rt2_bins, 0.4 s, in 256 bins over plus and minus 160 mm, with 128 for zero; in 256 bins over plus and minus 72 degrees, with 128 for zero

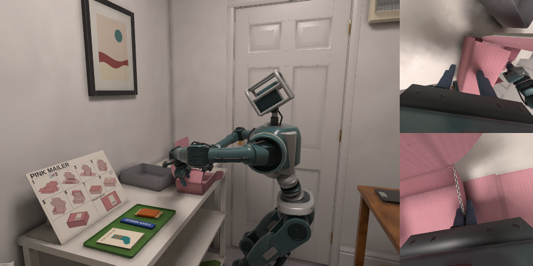R 486 -158 18, 43 0 -90, 0 -100 0, 2. L 471 107 93, 1 -52 -85, 0 -85 52, 50. Base. Camera -57 1318 574, 34 -93 -17, -94 -34 -1

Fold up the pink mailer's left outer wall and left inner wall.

0 128 128 128 128 128 128 254 128 114 120 122 128 128 130 128 128 128
